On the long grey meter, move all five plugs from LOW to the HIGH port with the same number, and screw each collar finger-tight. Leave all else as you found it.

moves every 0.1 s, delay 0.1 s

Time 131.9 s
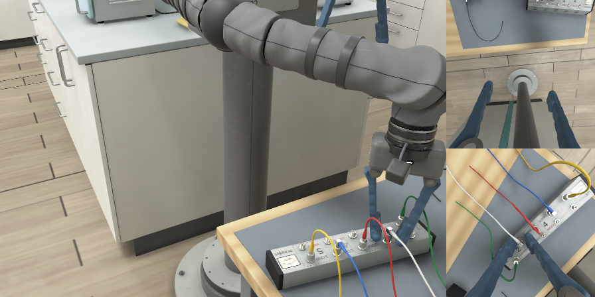C532 R565627384497600492407500537020e503555443 L563575468500600500402500480124e633512515

hold
hold
hold
hold
hold
R500500500500483500500
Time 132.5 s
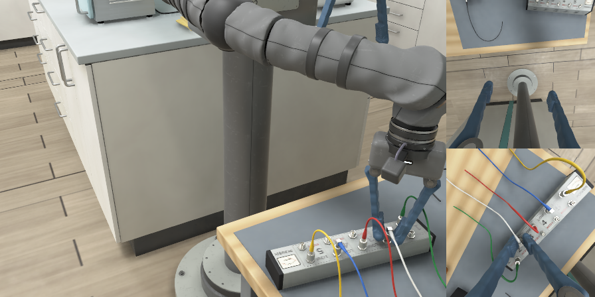C532 R565627384497600492408500539010e503555443 L563575468500600500402500480124e633513515

R500500500500466500500
R500500500500449500500
R500500500500440500500
R501500500499435500500
R500500500499433500500
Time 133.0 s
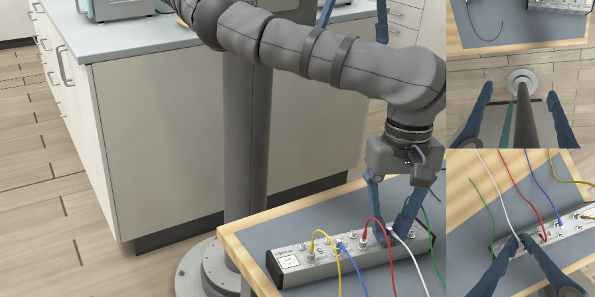C532 R565627384502600492402500479010e498554441 L563575468500600500402500480124e633513515

R500500501499433500500
R500500501500435500500
R500500500500445500500
R500500500500458500500
R500498500500474500500
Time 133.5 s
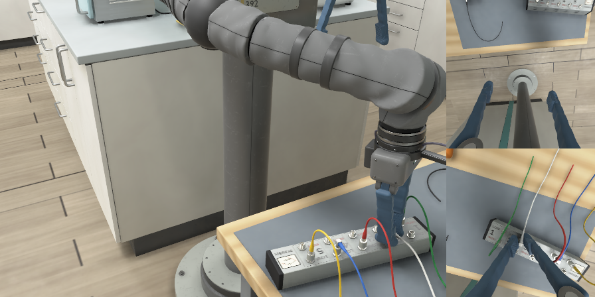C532 R565627384507600495443500418010e496553440 L563575468500600500402500480124e633513515

R499497500
R499496500
hold
hold
hold
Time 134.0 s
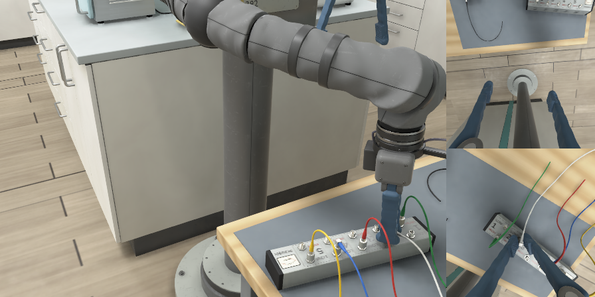C532 R565626384508600496458500409010e496553440 L563575468500600500402500480124e633513515

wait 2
R500497502
R499495504500499500500
R497494511e485499495
R495496517500498500500
R494499519
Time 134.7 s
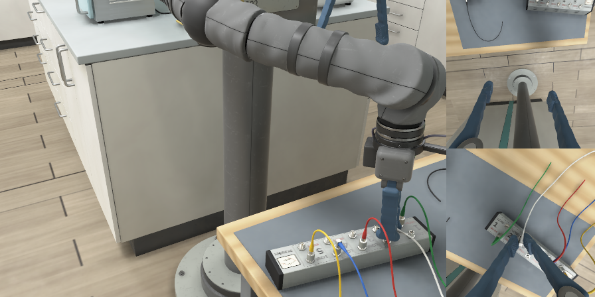C532 R565625386508600496458500409010e492552439 L563575468500600500402500480124e633513515

R494502517500498500500
R496503511
hold
hold
hold
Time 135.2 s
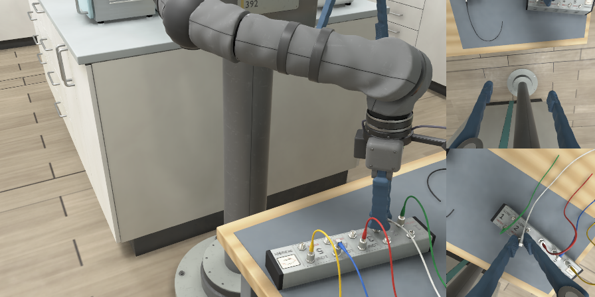C532 R563625391508600496460500408010e487552438 L563575468500600500402500480124e633513515

hold
R500502500
R501503500
R501504500
R501504500
R500504500
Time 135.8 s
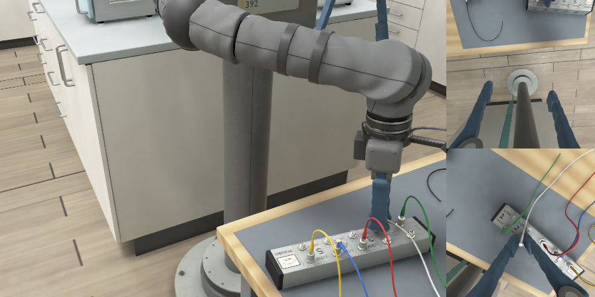C532 R563626391508600496460500408010e487553438 L563575468500600500402500480124e633512515

R500504500500501500500
R500503500500505500500
R500502500500512500500
R500501500500527500500
R500501500500542500500
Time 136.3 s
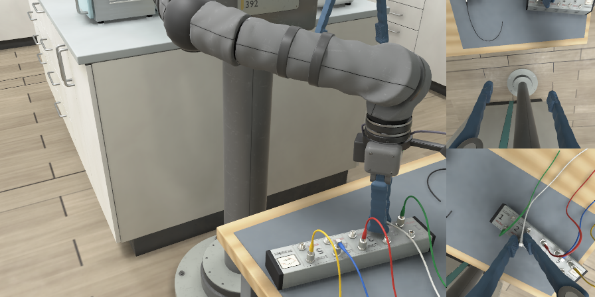C532 R563627391508600496454500411010e487554438 L563575468500600500402500480124e633512515

R499501500500557500500
R499501500500566500500
R499501500500569500500
R499501500501568500500
R499501500501563500500
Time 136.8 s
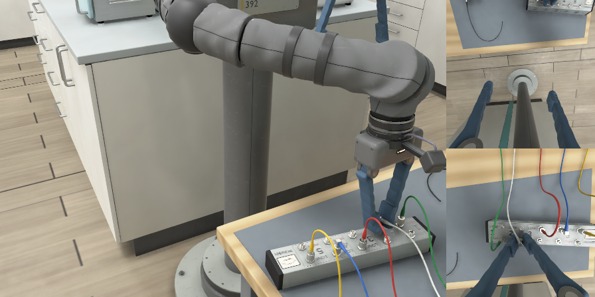C532 R563627391503600492408500460010e488555438 L563575468500600500402500480124e633513515

R500501500500557500500
R500501501500548500500
R500501501500540500500
R500501501500531500500e508506503
R500501500500524500500
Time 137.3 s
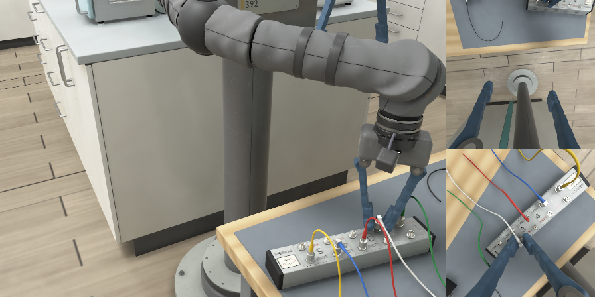C532 R562627391497600492408500538010e494556440 L563575468500600500402500480124e633512515

R500501500500515500500
R501501500500509500500
hold
hold
hold
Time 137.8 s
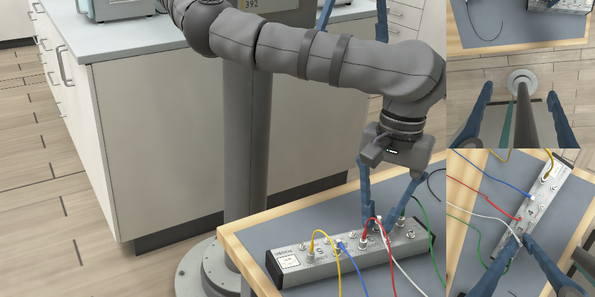C532 R562627391495600493416500554010e495557440 L563575468500600500402500480124e633512515

hold
R500500500500500500500
hold
hold
hold
R500500500500500500510
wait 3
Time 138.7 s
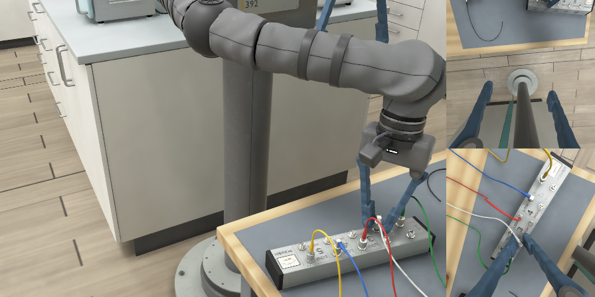C532 R562627391495600493416500555021e495557440 L563575468500600500402500480124e633513515

hold
hold
R500500500500492500500
R500500500500474500500
R500500500500455500500
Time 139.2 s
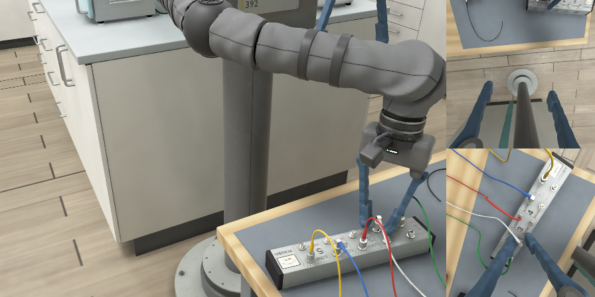C532 R562627391495600492412500548020e494557440 L563575468500600500402500480124e633513515

R501499499500439500500
R501499500500431500500
R502500500500427500500
R501500500500426500500
R501501501501425500500
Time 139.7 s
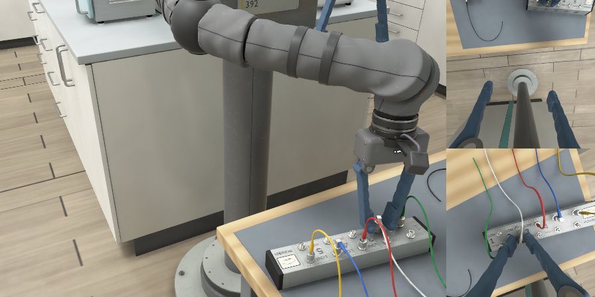C532 R563627391503600492407499462020e489554438 L563575468500600500402500480124e633513515

R501500501501430499500
R500500500500442499500
R500499500500458499480
R500500500500475500500
hold
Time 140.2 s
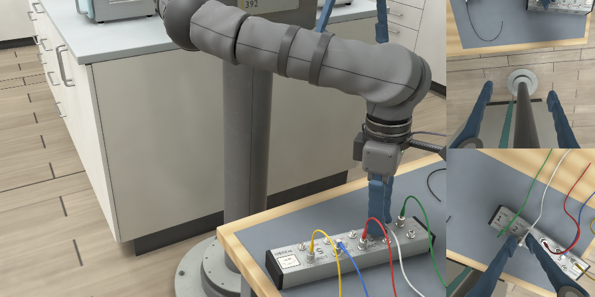C532 R563627391508600496457500410020e487553438 L563575468500600500402500480124e633513515

hold
hold
hold
R500500500500508500500
R500500500500525500500
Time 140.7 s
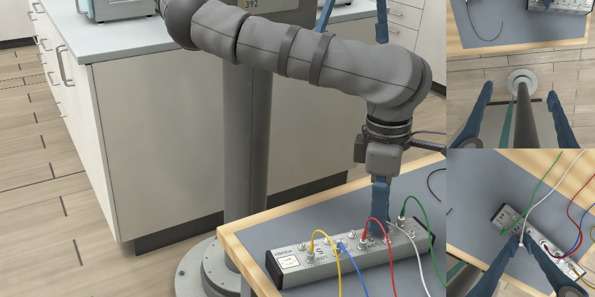C532 R563627391508600497459500409010e488553438 L563575468500600500402500480124e633512515

R500500499500545500500e500506500
R499500499500560500500
R499500499500569500500
R499500499500573500500
R499500500500575500500
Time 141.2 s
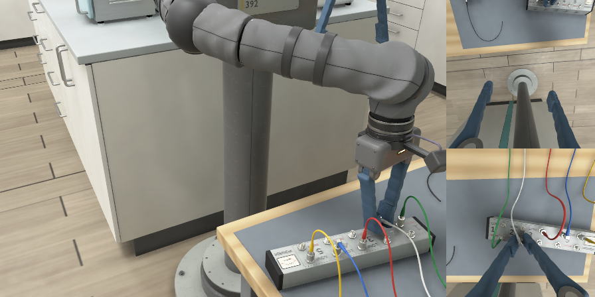C532 R563627391504600493413500451010e488554438 L563575468500600500402500480124e633512515

R499500500500575500500
R499500500500570500500
R499500500500558500500
R499500500500542500510
R500500500500524500500
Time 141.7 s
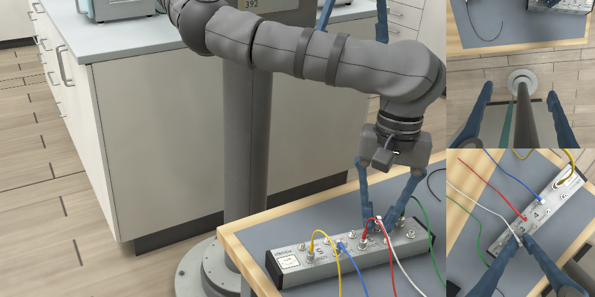C532 R562627391496600492411500545010e494556440 L563575468500600500402500480124e633512515

hold
R500500500500504500500
R500500500500494500500
R500500500500475500500
R500499500500456500500
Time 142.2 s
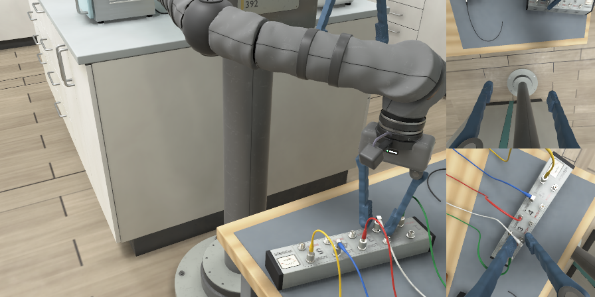C532 R562627391496600493414500551020e495556440 L563575468500600500402500480124e633512515

R501499500500440500500
R501499500500431500500e485498496
R501500500500427500500
R501500500500425500500
R501500501500425500500
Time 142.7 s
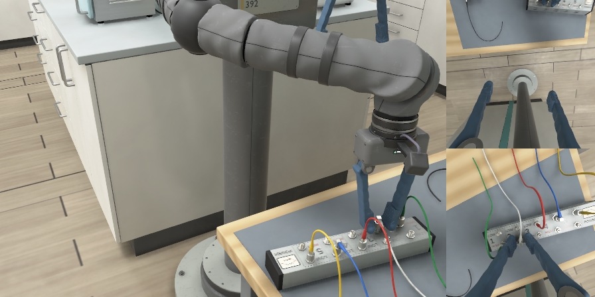C532 R563627391503600492407500462020e489555438 L563575468500600500402500480124e633513515

R501500501500430500500
R500500500500442499500
R500500500500458499480
R501500501500476499500
R501500501500488500500
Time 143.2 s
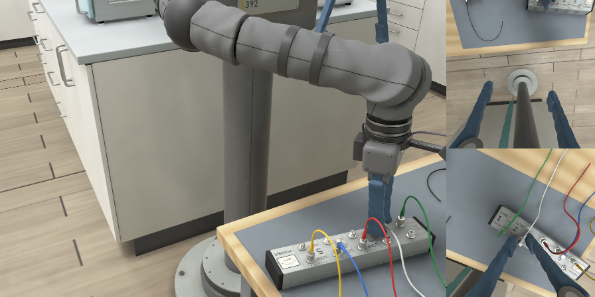C532 R563627391508600496457500410015e487553438 L563575468500600500402500480124e633513515

hold
R500500500
hold
R500500500500508500500
R500500500500525500500
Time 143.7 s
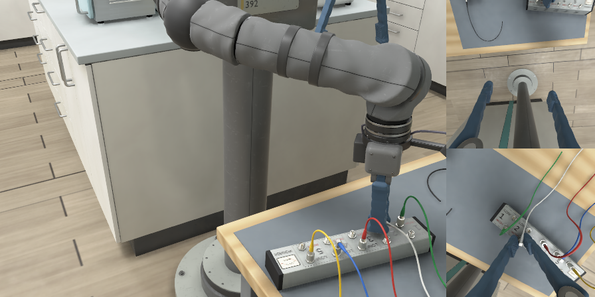C532 R563627391508600497460500408010e487553438 L563575468500600500402500480124e633512515

R500500499500545500500
R500500499500560500500
R499500499500569500500
R499500499500573500500
R499500500500575500500e512508504
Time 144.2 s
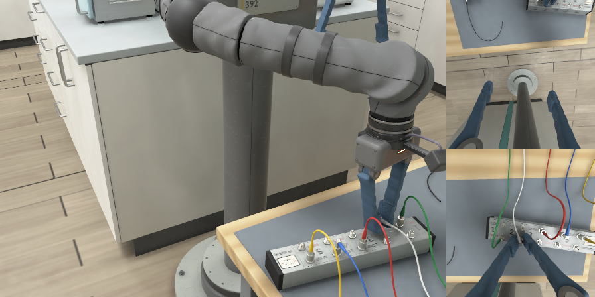C532 R563627391504600492413500451010e488554438 L563575468500600500402500480124e633512515

R499500500500575500500
R499500500500571500500
R499500500500558500500
R500500500500542500510
R500500500500524500500
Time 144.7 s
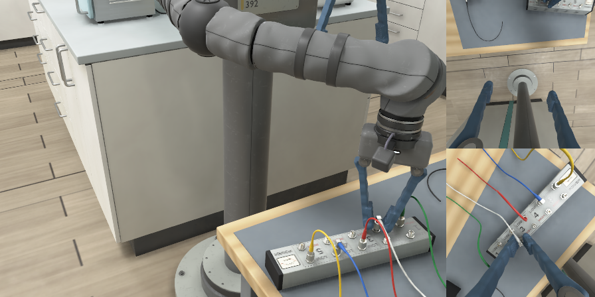C532 R562627391496600492411500545010e494556440 L563575468500600500402500480124e633512515

hold
hold
hold
hold
R500500500500493500500
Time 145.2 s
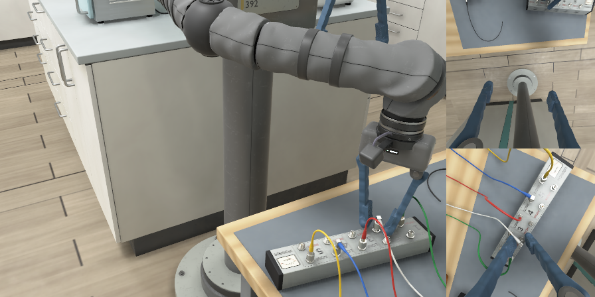C532 R562627391495600493416500554020e495557440 L563575468500600500402500480124e633512515

R500500500500475500500
R500500500500456500500
R501500500500440500500
R501500500500431500500
R501500500500427500500
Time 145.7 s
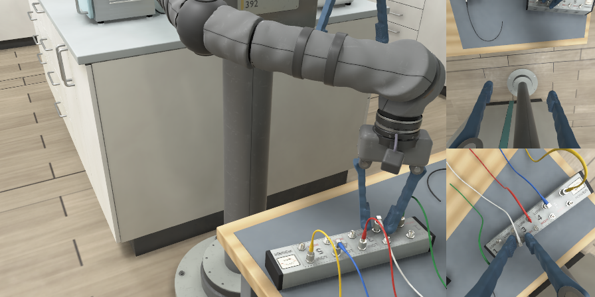C532 R563627391499600491400499502020e491555439 L563575468500600500402500480124e633513515

R501500500500425500500
R501500500500425499500
R501500501500430499500
R500500500500442499500
R500500500500458500480
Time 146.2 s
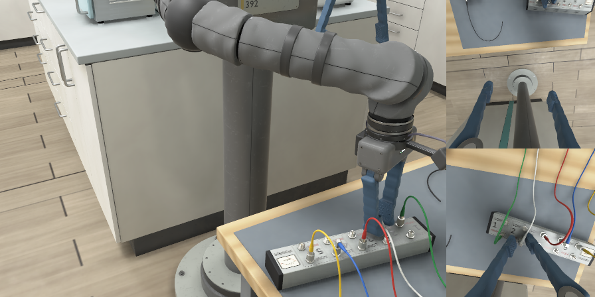C532 R563627391507600495442500419020e487553438 L563575468500600500402500480124e633513515

R500500500500476500500
hold
R500500501500496500500
hold
hold
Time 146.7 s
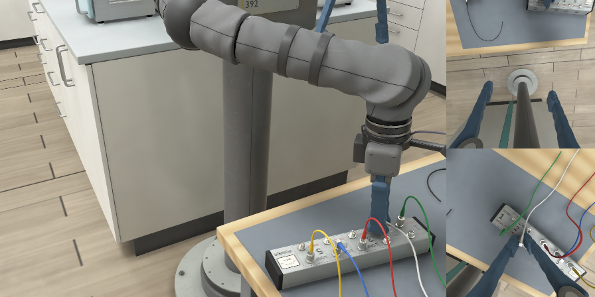C532 R563627391508600496460500408010e487553438 L563575468500600500402500480124e633513515

hold
hold
R500500500501519500500
R500500500501539500500e501506501
R500500500500558500500
R499500500500568500500
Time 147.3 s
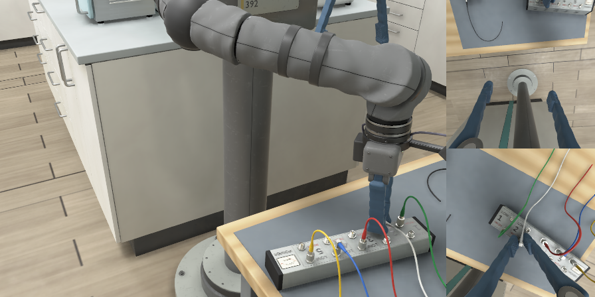C532 R563627391507600496447500415010e487553438 L563575468500600500402500480124e633512515

R499500500500572500500
R499500500500574500500
R499500500500575500500
R499500500500574500500
R499500500500562500500
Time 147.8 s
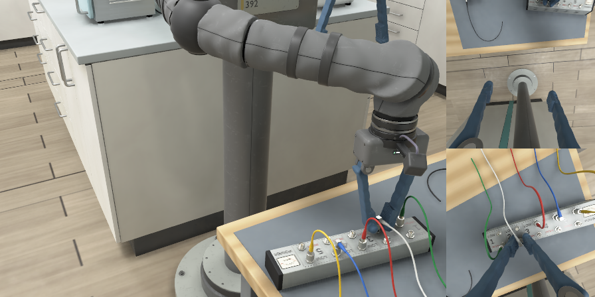C532 R562627391499600491400500504010e492555439 L563575468500600500402500480124e633512515

R500500500500548500510
R500500500500529500500
hold
hold
hold
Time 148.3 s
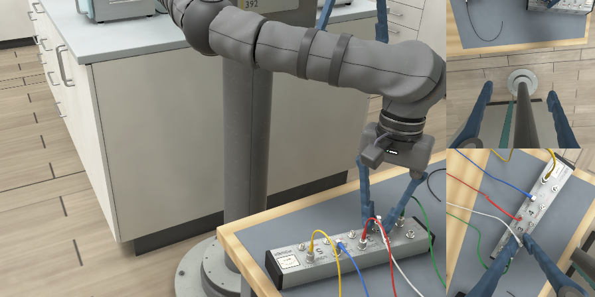C532 R562627391495600493415500553011e495556440 L563575468500600500402500480124e633512515

hold
R500500500500497500500
R500500500500481500500
R500500500500461500500
R501500500500443500500
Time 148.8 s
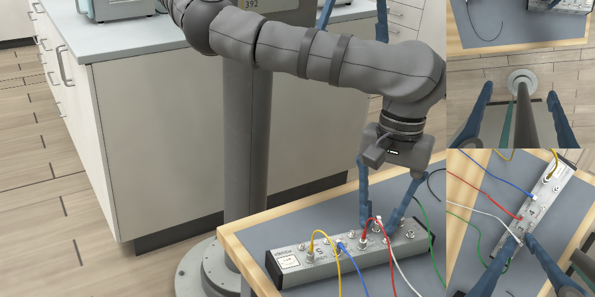C532 R562627391496600492411500546020e495556440 L563575468500600500402500480124e633512515

R501500500500433500500
R501500500500428500500e485499496
R501500500500426499500
R501500500500425499500
R501500501500427500500
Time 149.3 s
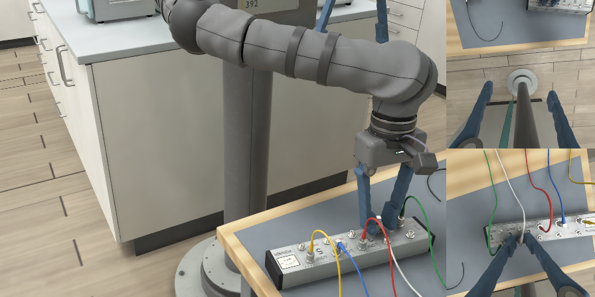C532 R563627391504600493414500449020e488555438 L563575468500600500402500480124e633513515

R500499500500438500500
R500499500500453500480
R500499500500471500500
hold
hold
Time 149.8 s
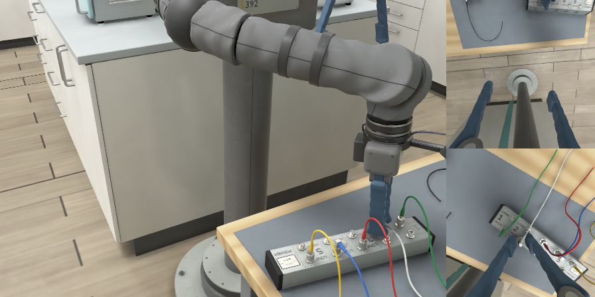C532 R563627391508600496459500409011e487553438 L563575468500600500402500480124e633513515

hold
hold
R500500500500503500500
R500500500500519500500
R500500500500539500500
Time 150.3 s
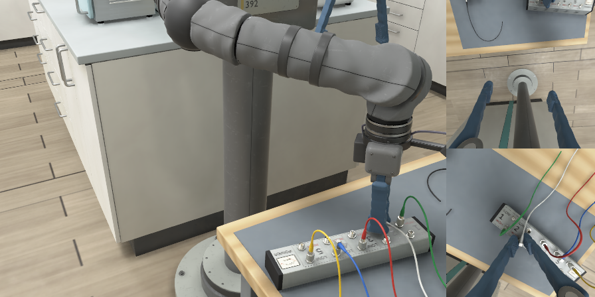C532 R563627391507600496456500410010e487553438 L563575468500600500402500480124e633512515

R500500500500557500500
R499500500500567500500
R499500500500572500500
R499501500500574499500
R499501500500575500500
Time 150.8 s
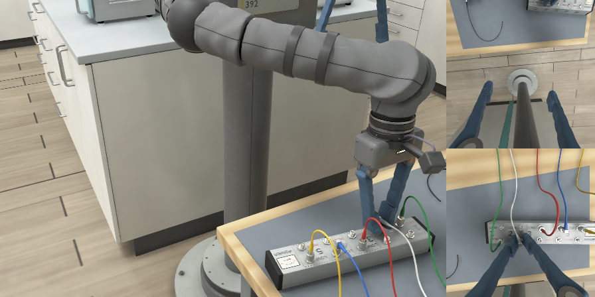C532 R563627391503600492407499464010e489554438 L563575468500600500402500480124e633512515

R499501500500573500500
R500501501500562500500
R500501501500548500510e511507504
R500501501500529500500
hold
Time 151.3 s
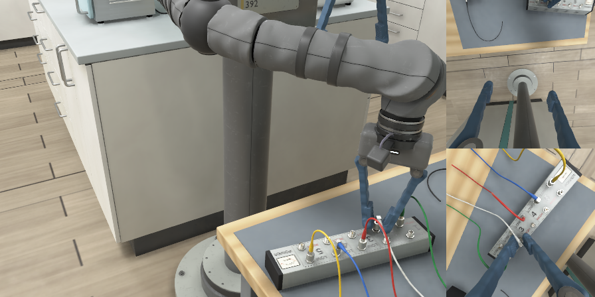C532 R562627391495600493413499550010e494556440 L563575468500600500402500480124e633512515

hold
hold
hold
R500499499500497500500
R500499499500481500500
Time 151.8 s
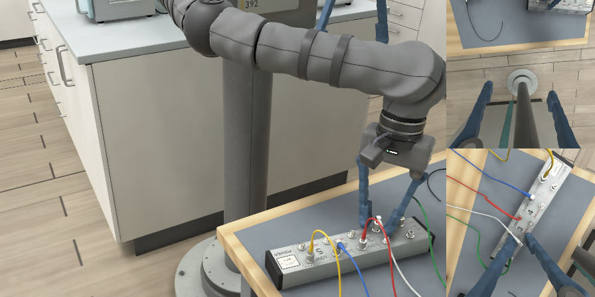C532 R562627391495600493416499554020e495557440 L563575468500600500402500480124e633512515

R501499499500462500500
R501500500500443499500
R501500500500433499500
R501500500500428499500
R501500500500426500500
